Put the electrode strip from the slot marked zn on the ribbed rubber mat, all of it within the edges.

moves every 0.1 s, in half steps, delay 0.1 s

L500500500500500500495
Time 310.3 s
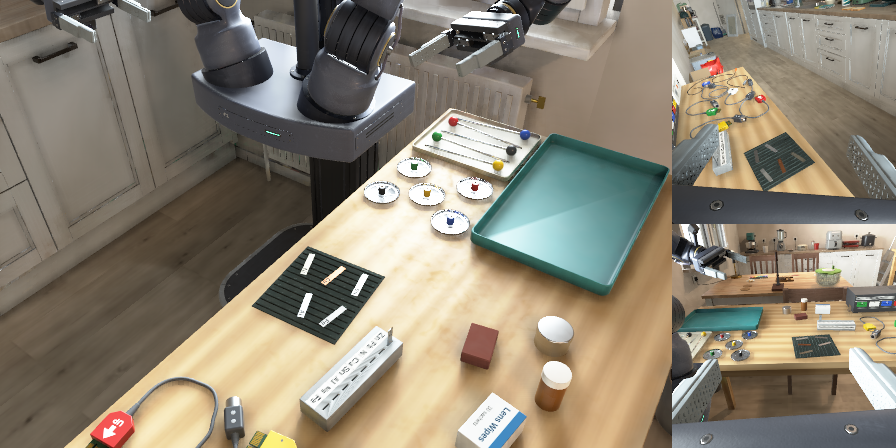C540 R405597505582517445445496417110e390536586 L534598463419525447453526585110e544537544

L495504493497500495500
L487512482493502487489
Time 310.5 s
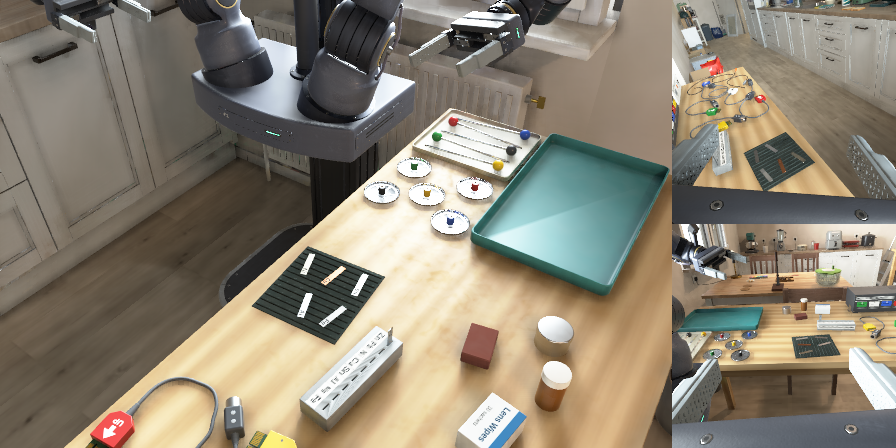C540 R405597505582517445445496417110e390536586 L534598462419525447454527584110e544537543

R500498503 L478520467489504478500
L471528453485504470491
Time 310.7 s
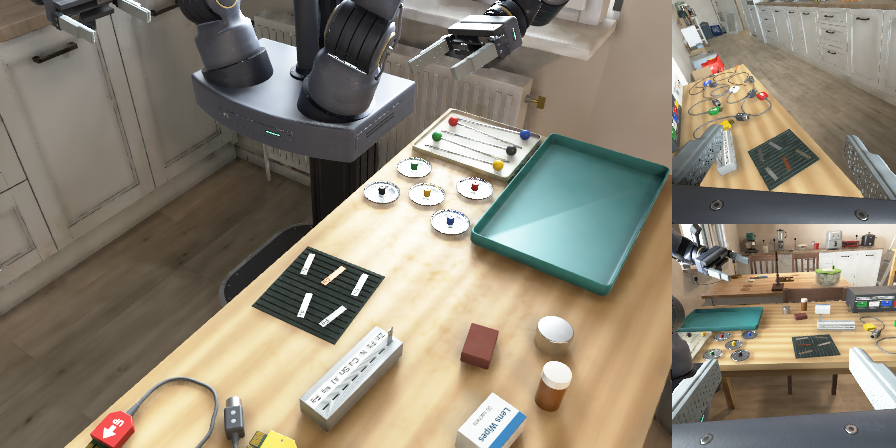C540 R405597505582517445445496417110e390536586 L532600459420529447457534584099e544537542

L467532445483504466500
L465534444482502465494
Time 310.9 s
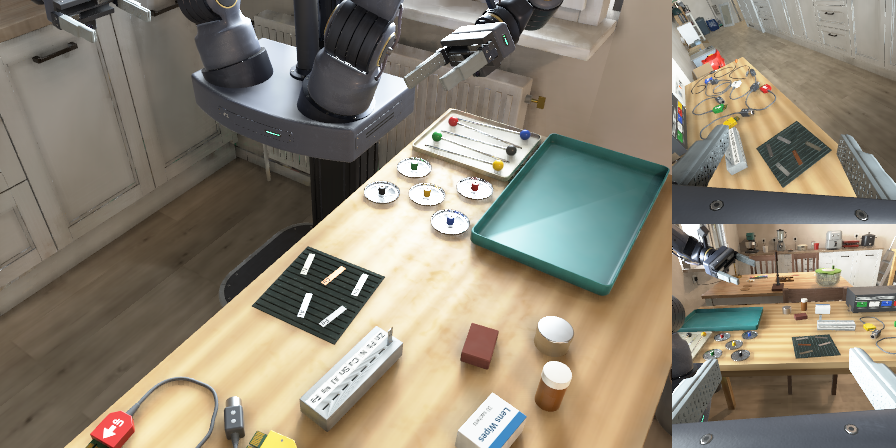C540 R405597505582517445445496417110e390536586 L528604453423535447463543582093e543536539

L467534445483502463500
L470534445483502463494
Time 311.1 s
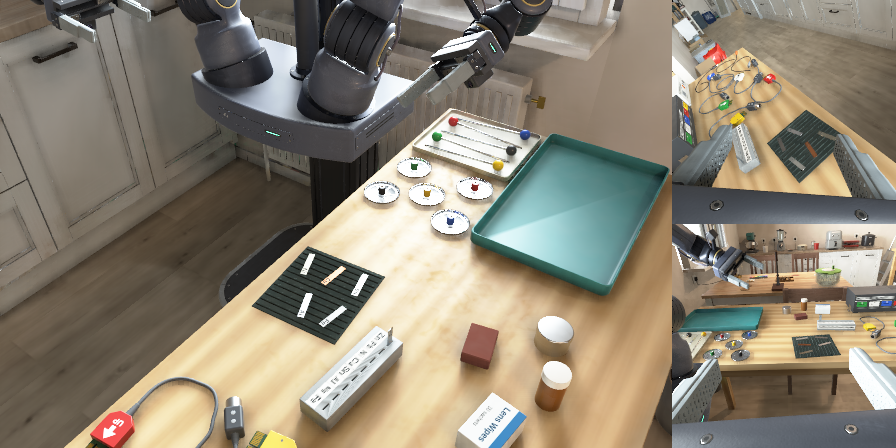C540 R405597505582517445445496417110e390536586 L525607447428542445470553579087e543536537

L471534443483502463500
L471534446484502462494
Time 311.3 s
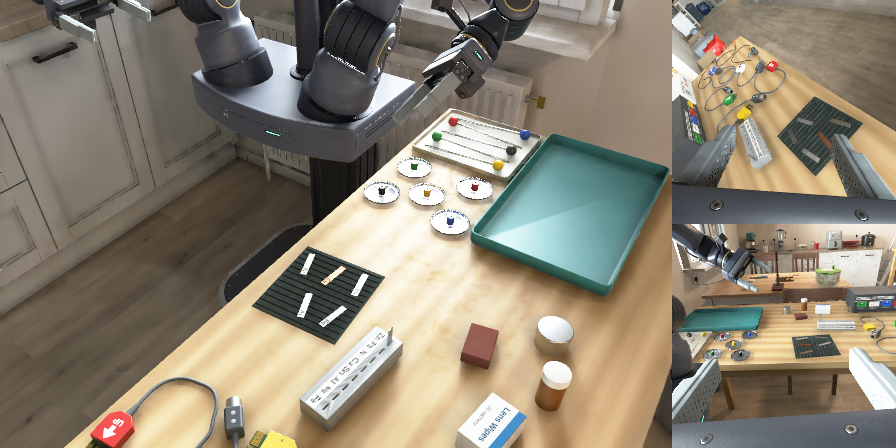C540 R405597505582517445445496417110e390536586 L522611441433547443478561576081e542535533

L471534446484502462500
L471534443486504460495
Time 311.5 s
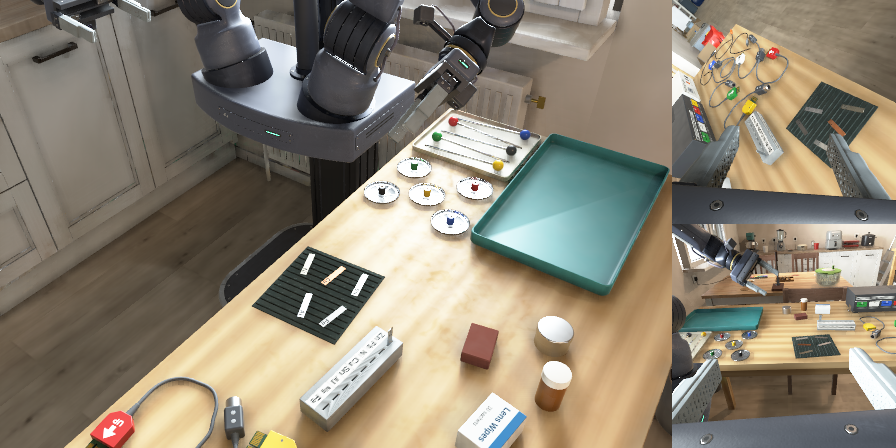C540 R405597505582517445445496417110e390536586 L518615435439553441488567573075e542534530

L473534445487504462500
L474534446487502462494
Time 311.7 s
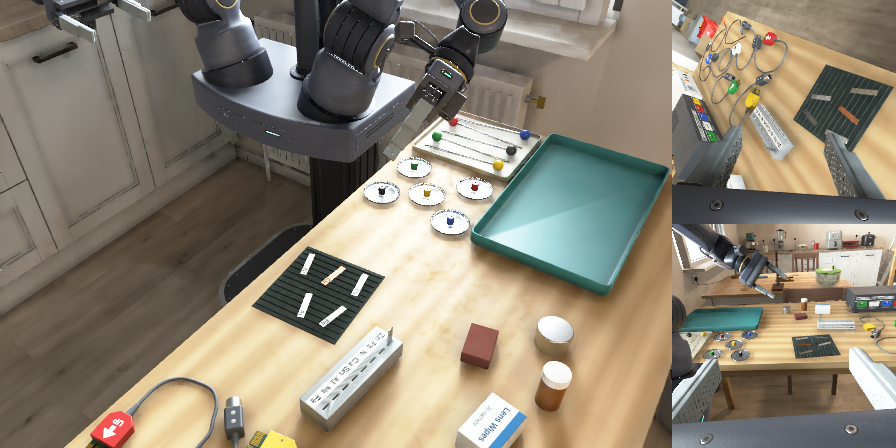C540 R405597505582517445445496417110e390536586 L515618429445558440499571570070e540534524

L477536446488502460500
L478534447490502461494
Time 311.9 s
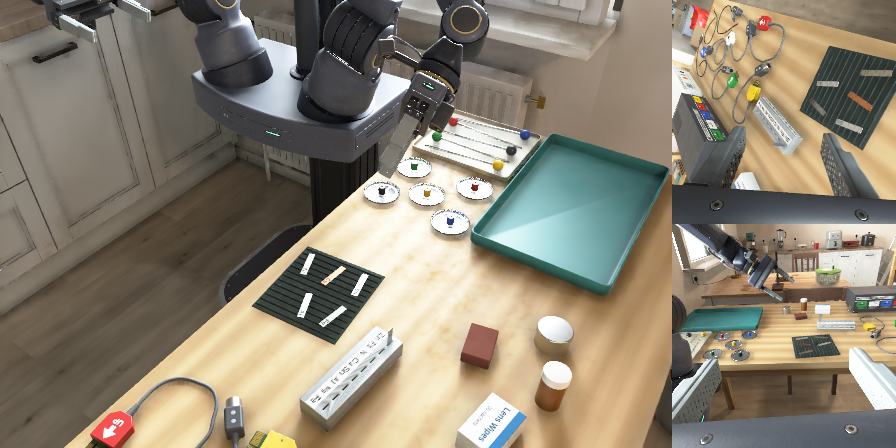C540 R405597505582517445445496417110e390536586 L513622423454563438510574567064e537533519

L480534448493502461500
L480534451493502461494
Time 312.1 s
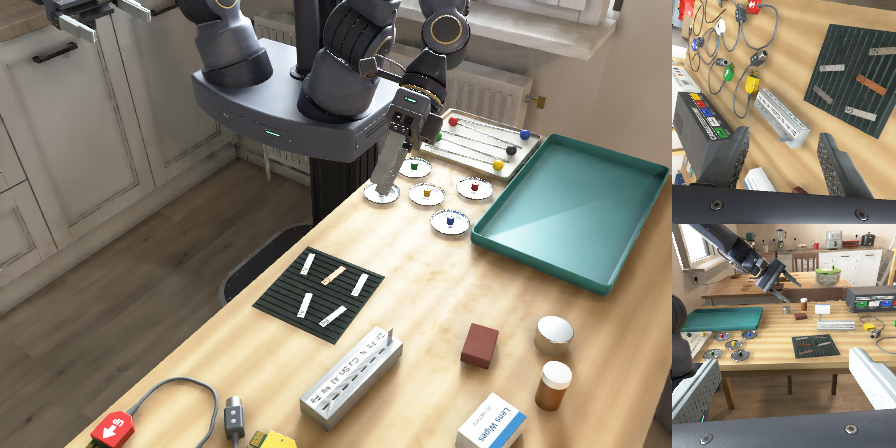C540 R405597505582517445445496417110e390536586 L511626418462567436521573565058e532533512

L482534449494502459500
L482534452497502459494
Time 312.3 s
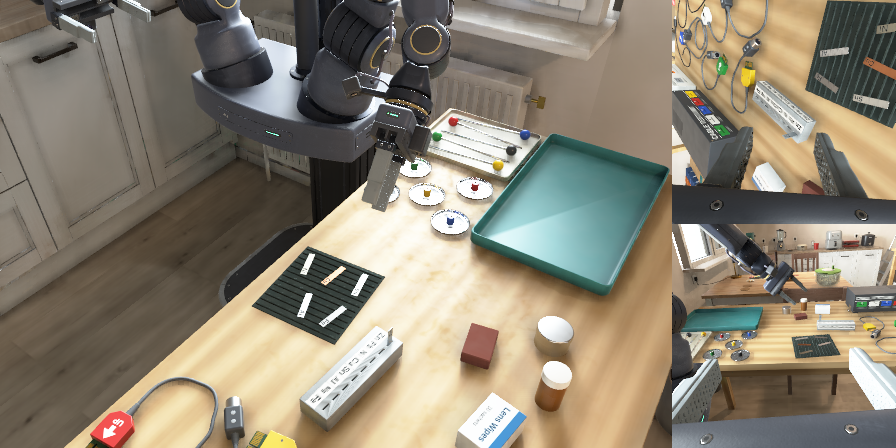C540 R405597505582517445445496417110e390536586 L508630412471571435532571563052e527533506

L486532453498502460500
L488534454500502462494
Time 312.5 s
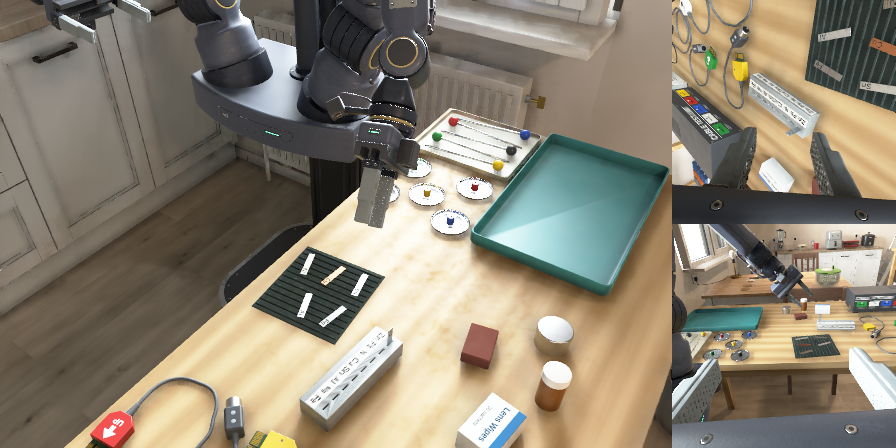C540 R404597505582517445445496417110e390536586 L507633407481574435542566563046e520534500

L489534456501500460500
L493532458504500460494
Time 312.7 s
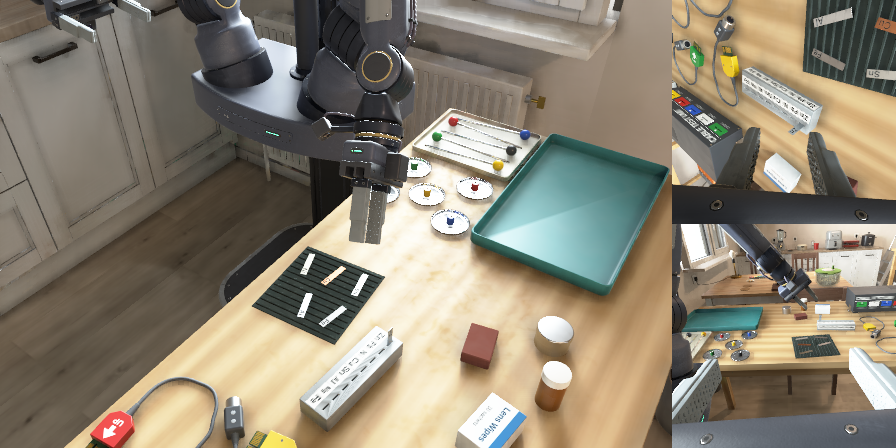C540 R405597505582517445445496417110e390536586 L506637402492576436551558563040e509535494

L496530461506500461500
L499530463507498459494
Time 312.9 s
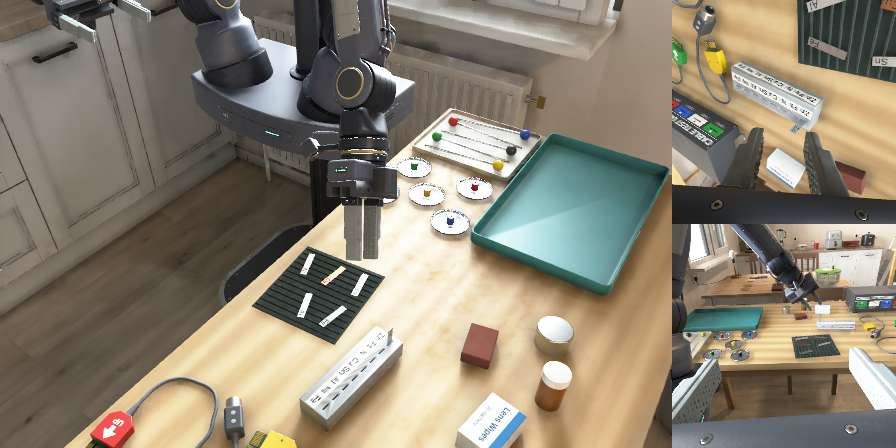C540 R404597505582517445444496417110e390536586 L505641398503578438559549564034e493539489

L502530468508496461500
L504528473510496462500
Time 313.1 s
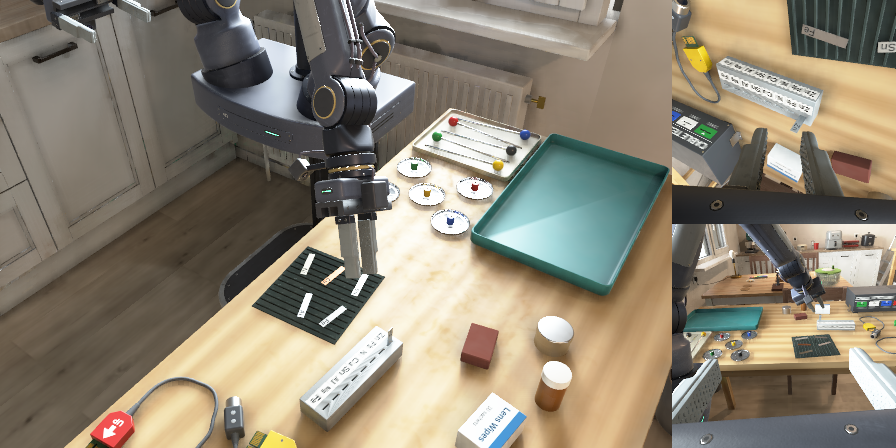C540 R404597505582517445445496417110e391536586 L505644394515579440565538566028e475548486

L509526476513494464500
L512526479516494464500
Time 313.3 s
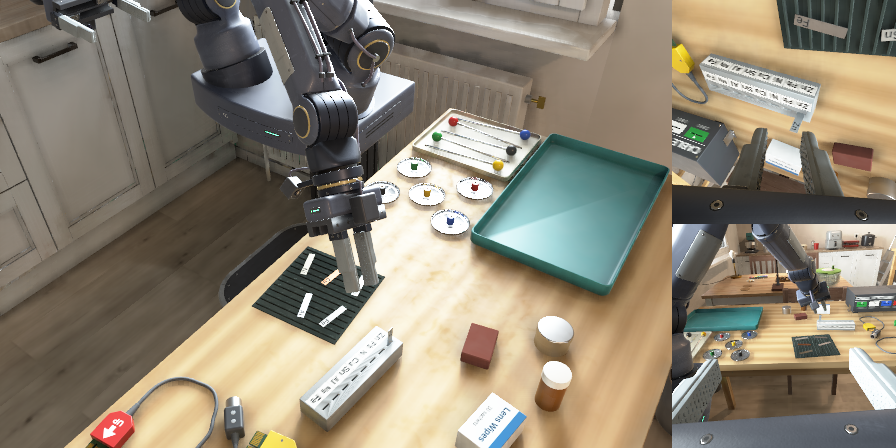C540 R404597505582517445445496417110e391536586 L506647391526579444568526569028e460559484

L512524484516492467500
L516520490515492471500
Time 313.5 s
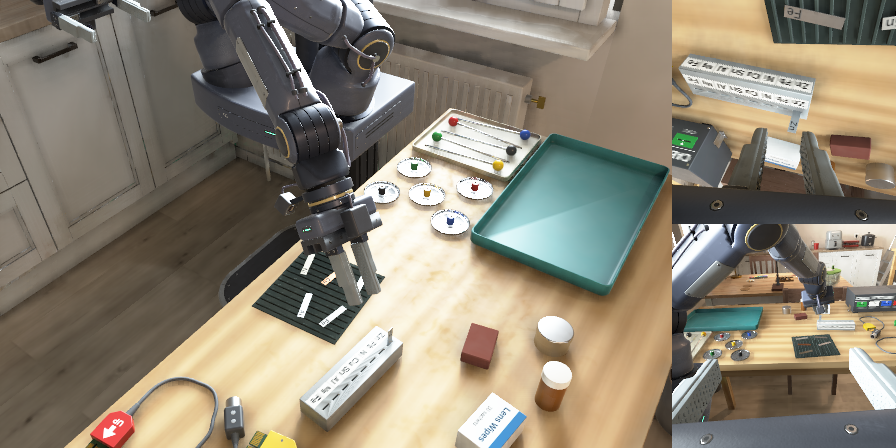C540 R404597505582517445445496417110e391536587 L507649389537578450568514572028e451571482

L514514496512494479500
L512510497510496485500e479556488
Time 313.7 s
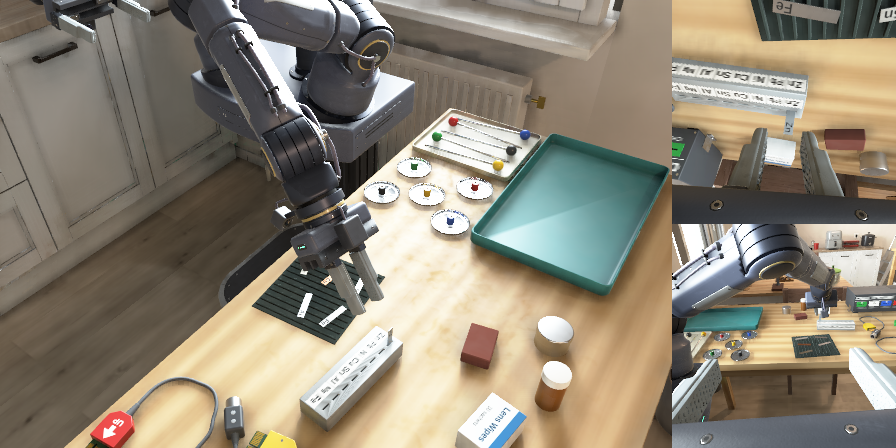C540 R404597505582517445445496417110e391536587 L508651389545577455567504574028e447579480

L506506499506496492500
L504502501
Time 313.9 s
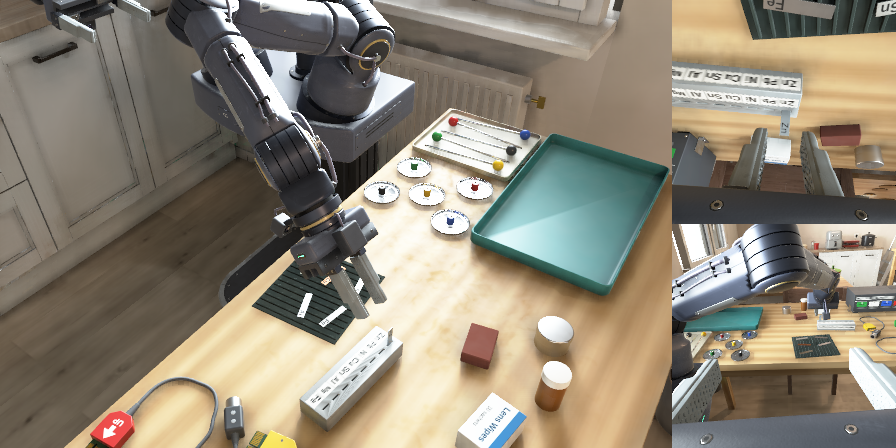C540 R404597505582517445445496417110e391536587 L509652388548577457566500575028e446583480

hold
hold
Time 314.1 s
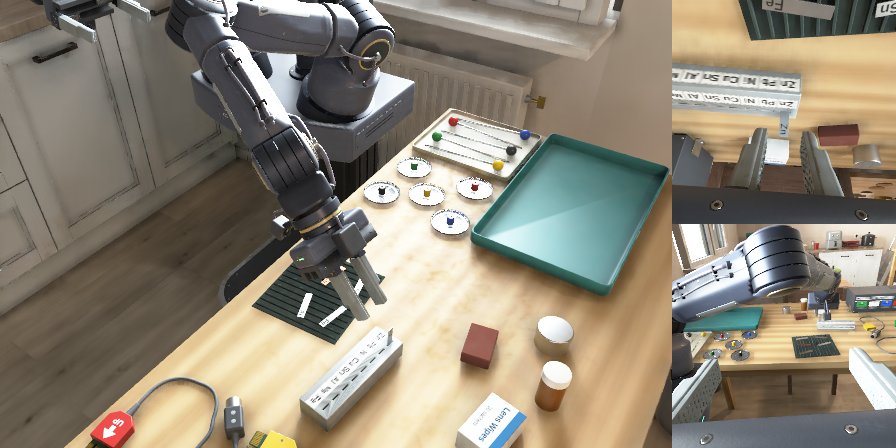C540 R404597505582517445445496417110e391536586 L509652389548577458566500575028e446583479

hold
hold
L502498501
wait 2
L509508495500500500496
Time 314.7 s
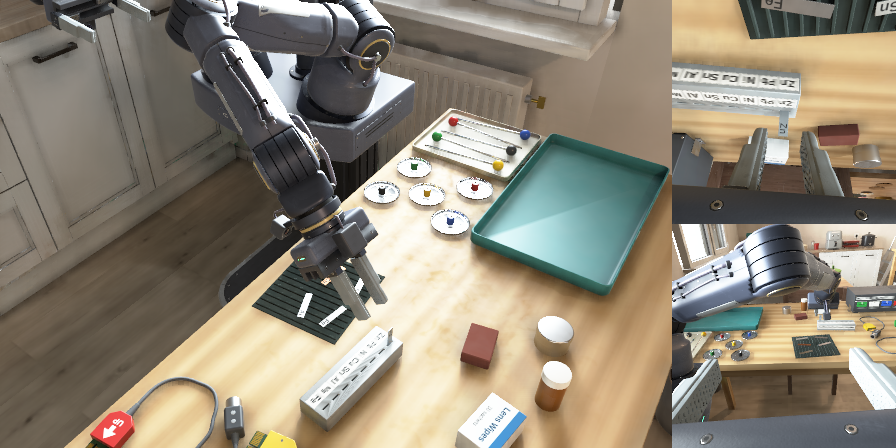C540 R404597505582517445445496417110e390536586 L509652388548577458566500575028e446583479

L516518490
L517524488
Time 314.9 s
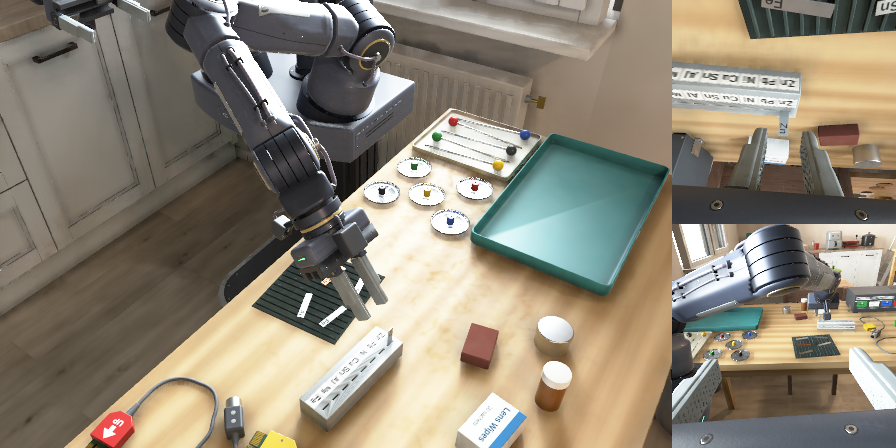C540 R404597505582517445445496417110e390536586 L510653388548577458566500575028e447584478

L514522488
L513518490
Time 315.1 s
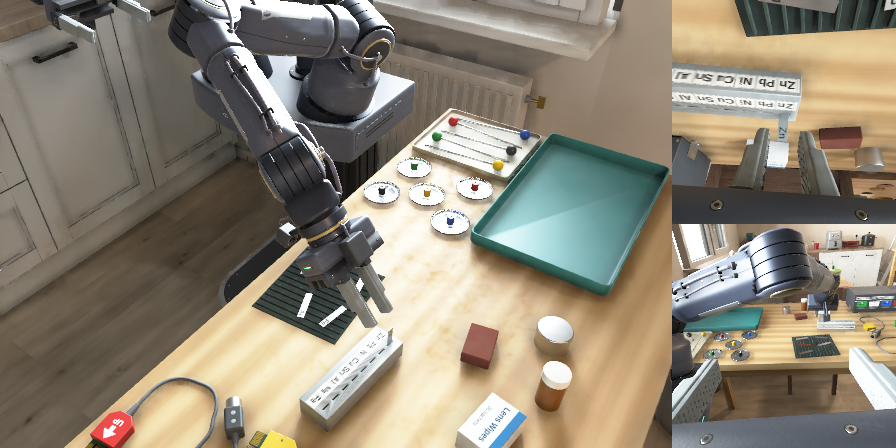C540 R404597505582517445445496417110e390536586 L512656386548577458566500575024e448586476

L511514493
L507508495
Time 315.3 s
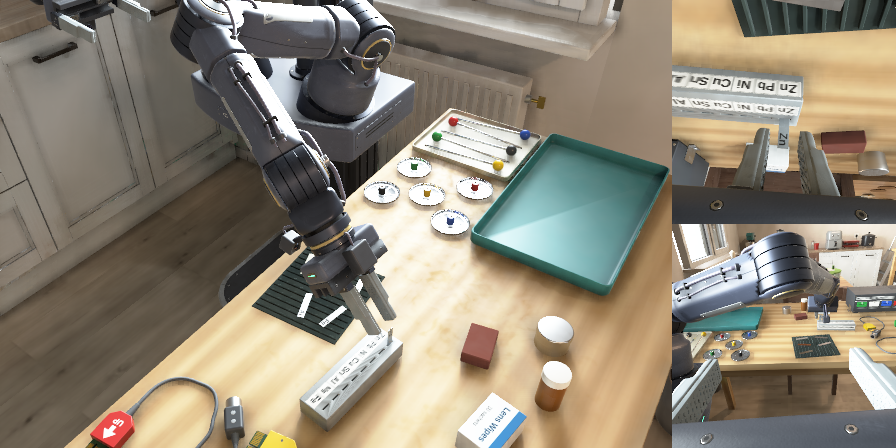C540 R404597505582517445445496417110e391536586 L513657385548577458566500575024e449587474

L504506498500500500497
L503502500500500500497
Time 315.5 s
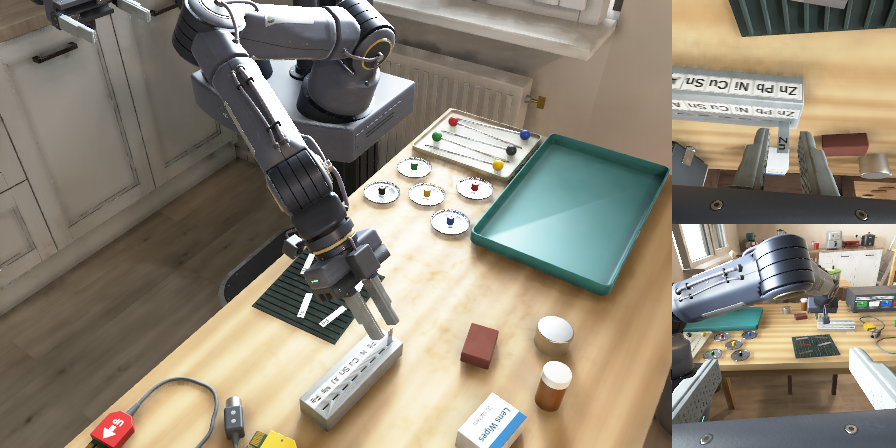C540 R404597505582517445445496417110e391536586 L513658385548577458566500575024e449587474

hold
L502498501
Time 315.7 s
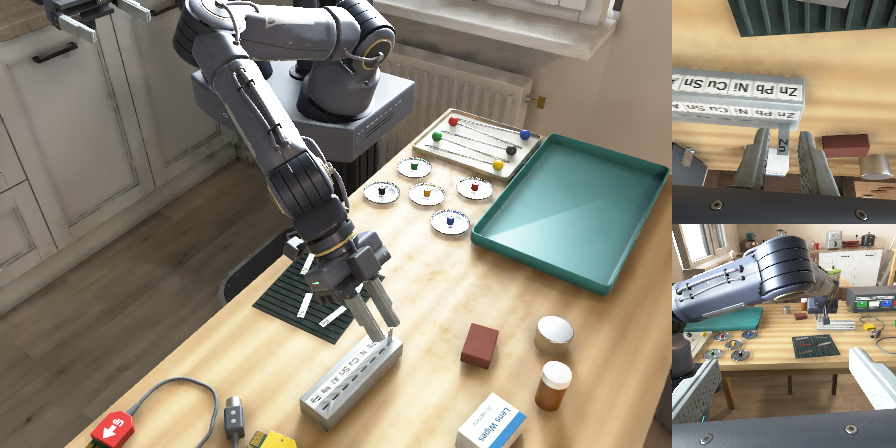C540 R404597505582517445445496417110e391536586 L513659384548577458566500575021e449587474

L502498501500500500496
hold
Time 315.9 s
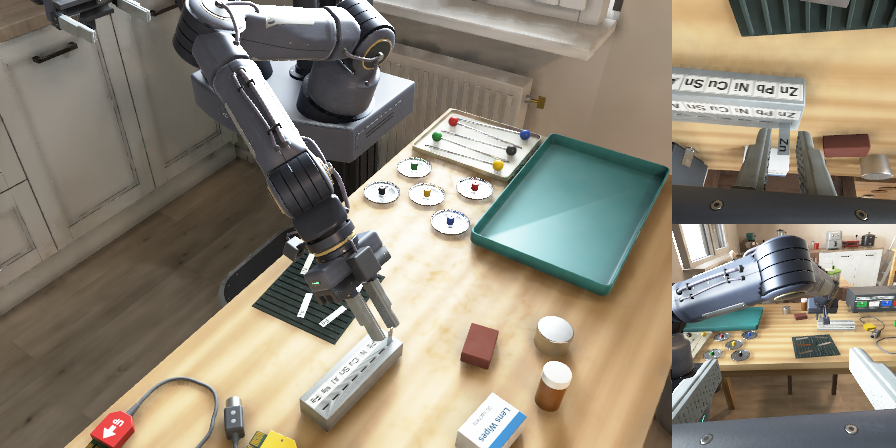C540 R404597505582517445445496417110e391536586 L514659384548577458566500575017e449587474

L502500501500500500496
hold
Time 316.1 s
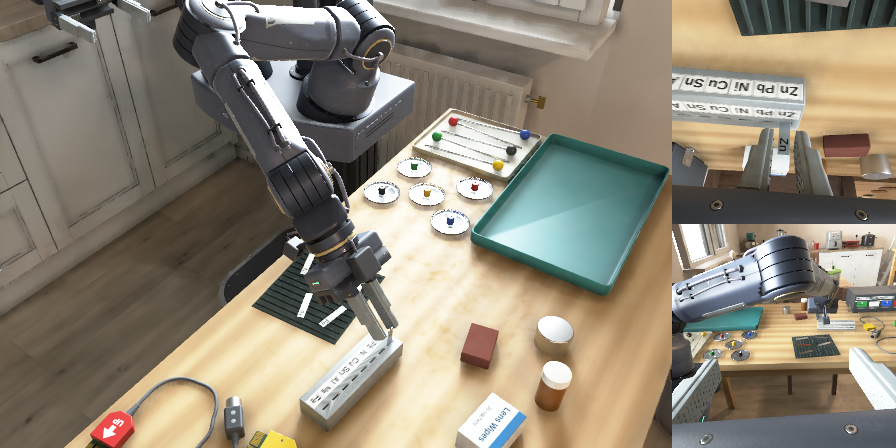C540 R404597505582517445445496417110e390536586 L514659384548577458566500575013e449587474

L502498501499500502497
hold
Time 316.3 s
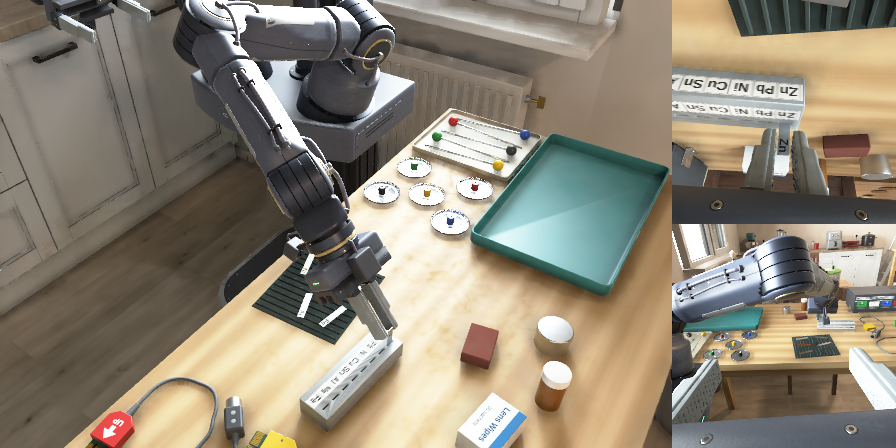C540 R404597505582517445445496417110e390536586 L514659384548577458566500575010e449587473

L500498503500500500497
hold
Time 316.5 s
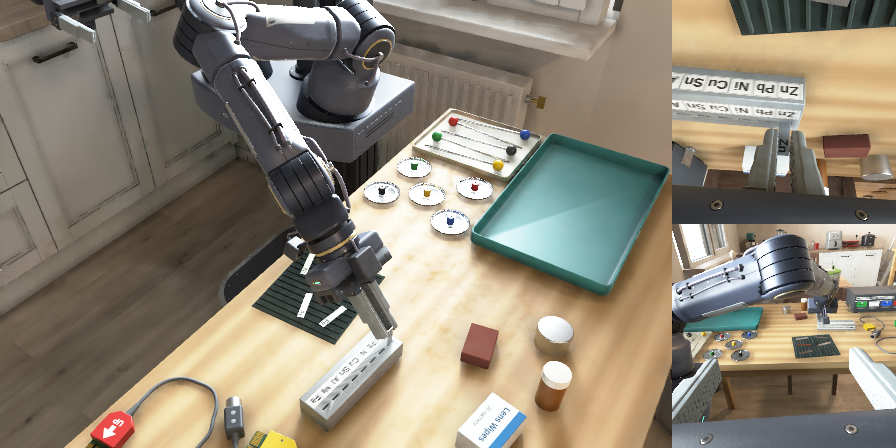C540 R404597505582517445445496417110e390536586 L514659384548577457566500575010e449587474

hold
hold
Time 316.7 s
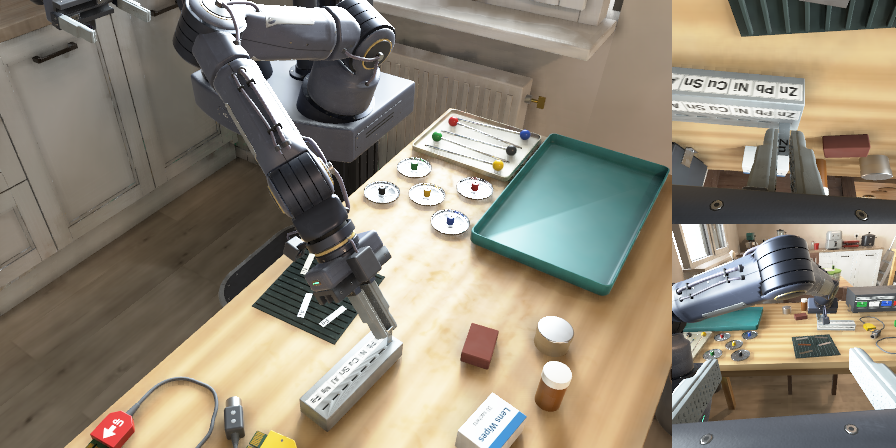C540 R404597505582517445445496417110e390536586 L513659384548577458566500575009e449587474

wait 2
L502492501
L502484501
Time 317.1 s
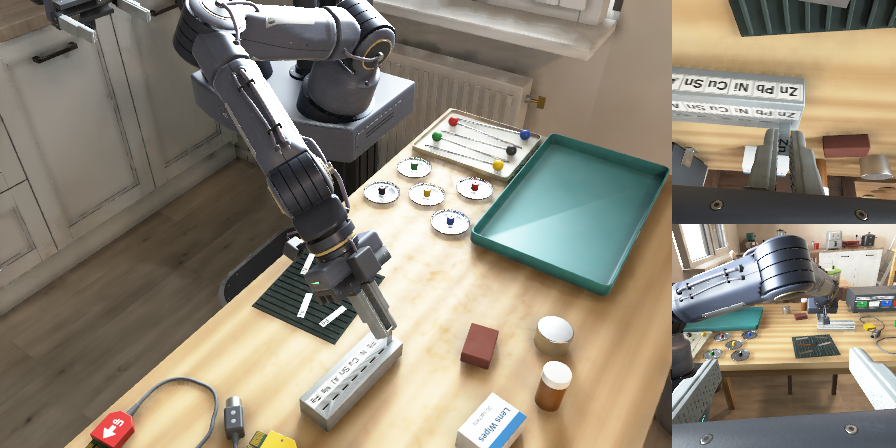C540 R404597505582517445445496417110e390536586 L514658384548577458566500575009e449587474

L502472501
L502464501499500502500
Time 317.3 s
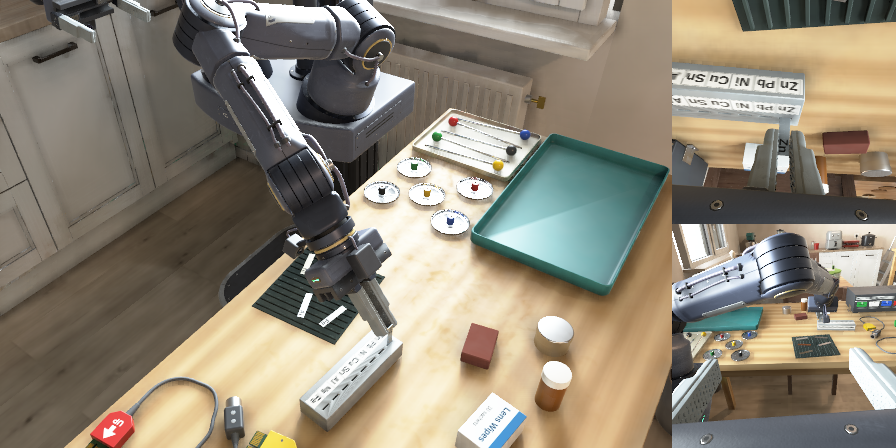C540 R404597505582517445445496417110e390536586 L514656384548577458566500575009e449585474

L502468501495496506500
L499478502489492514500
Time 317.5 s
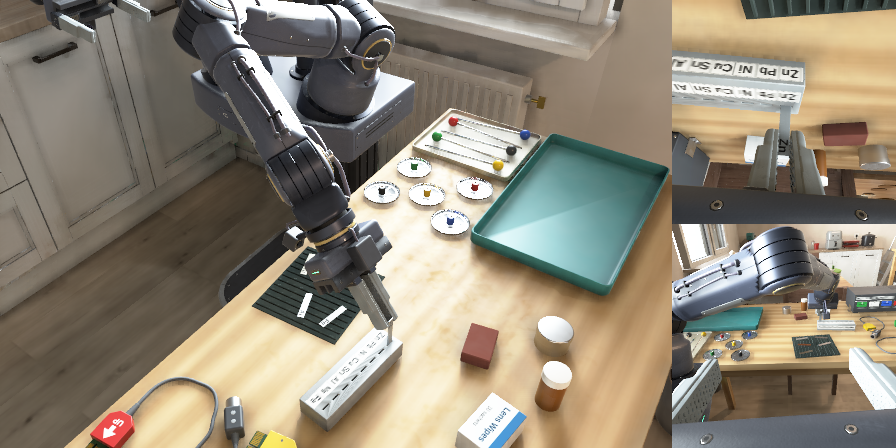C540 R404597505582517445445496417110e390536586 L514652384547577457565502576009e450583475

L495484503484486520500
L492482507480482525500e506470512
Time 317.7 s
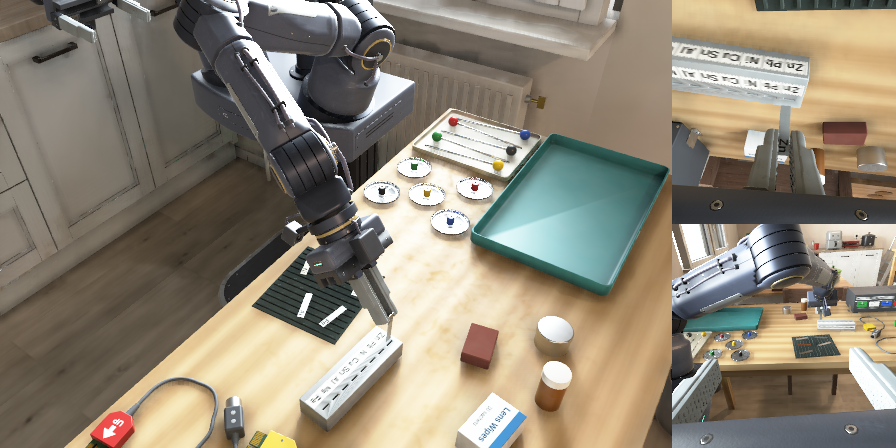C540 R404597505582517445445496417110e390536586 L513651384544578455561511578009e451580476

L488482511480480528500e506468515
L485482516481480531500e508462519
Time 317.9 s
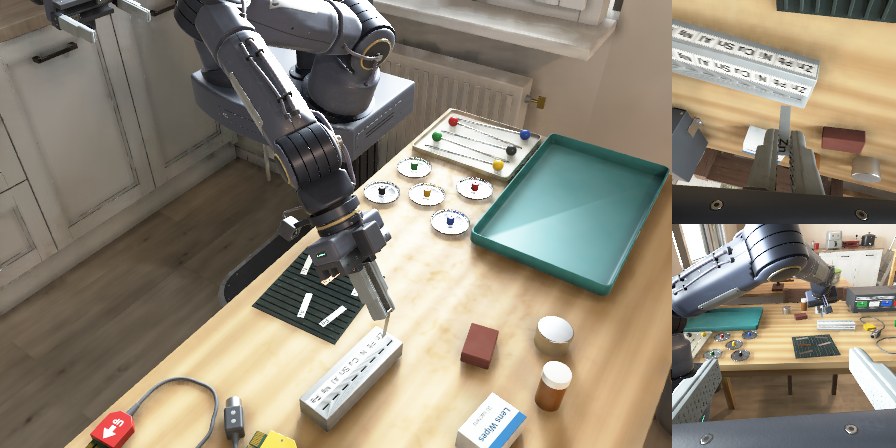C540 R404597505582517445445496417110e390536586 L512649385540578452554522581009e452576477

L481484518482480532500e509460520
L478488521483480530500e508462522
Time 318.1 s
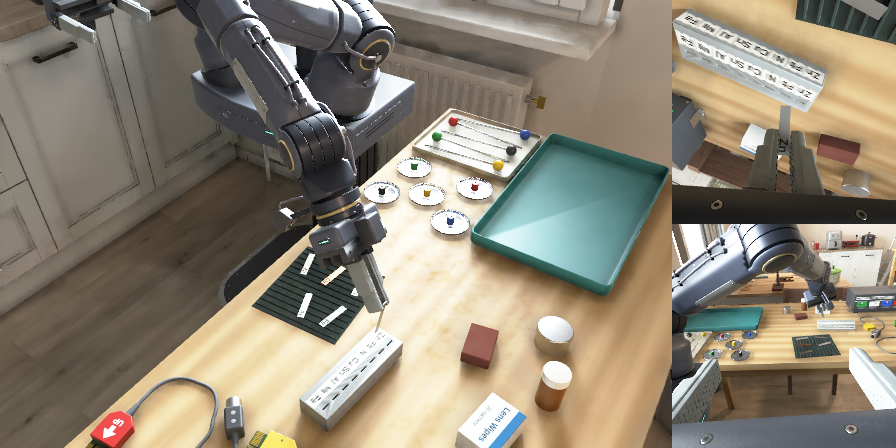C540 R404597505582517445445496417110e391536586 L510648387534579450545533583009e453572479

L476490524483480530500e508462525
L474492526485480532500e510462526
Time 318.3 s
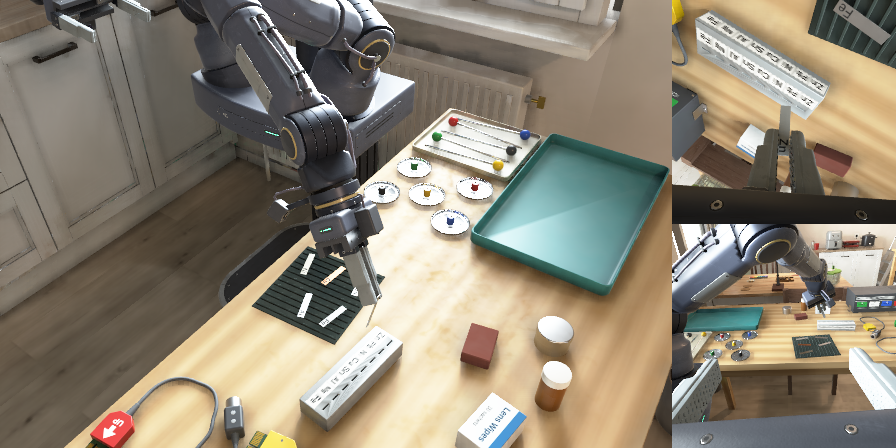C540 R404597505582517445445496417110e391536586 L507647389529580447535543583009e453568482

L473494527487480533500e511464524
L471496530487480533500
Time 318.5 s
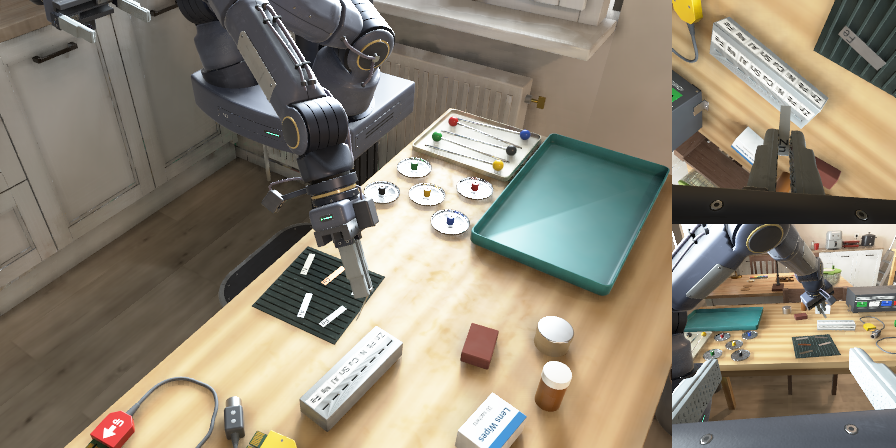C540 R404597505582517445445496417110e391536587 L504646392524580445523550583009e455564485

L468498533488480531500
L469500532489480532500
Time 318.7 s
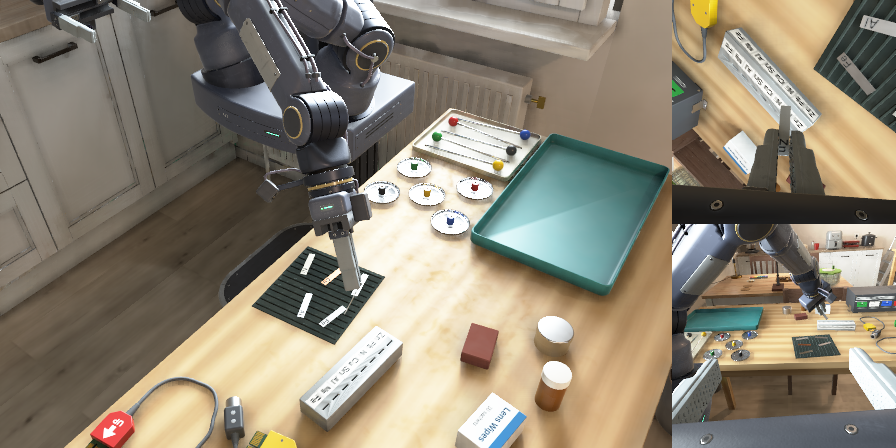C540 R404597505582517445445496417110e391536586 L501646395519580443511556582009e456560488

L468504533491480534500
L468504533491480534500
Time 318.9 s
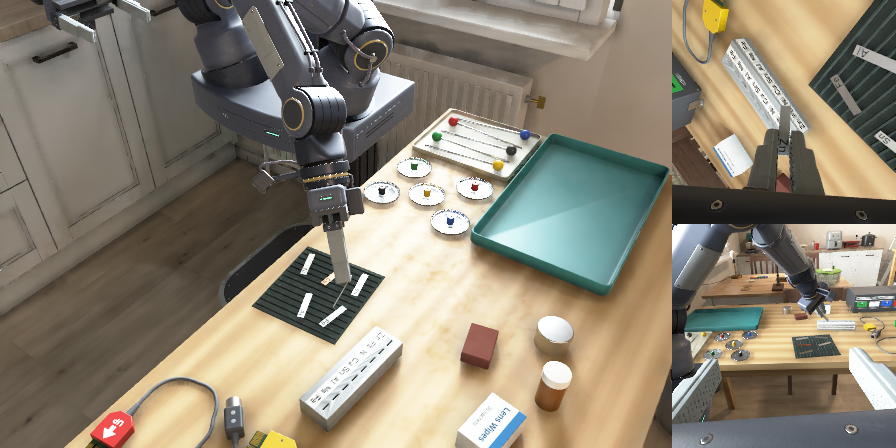C540 R404597505582517445445496417110e391536586 L497646399513580441498560580009e460555490

L468506533492480532500
L468508533494480533500e541464512
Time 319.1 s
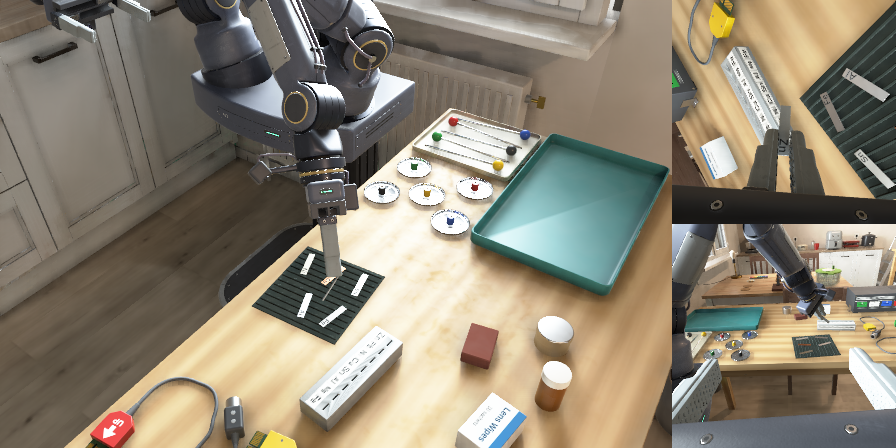C540 R404597505582517445445496417110e391536586 L494647402508579439485561578009e464550492

L471510533495482535500e534472509
L471512533497482536500
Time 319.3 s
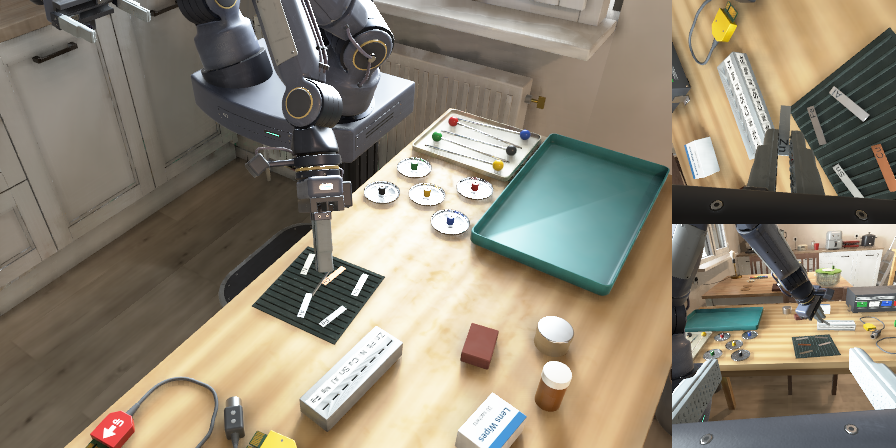C540 R404597505582517445445496417110e391536586 L491648405503579438472560575009e468547493

L471514533497482536500
L471516530497480536500
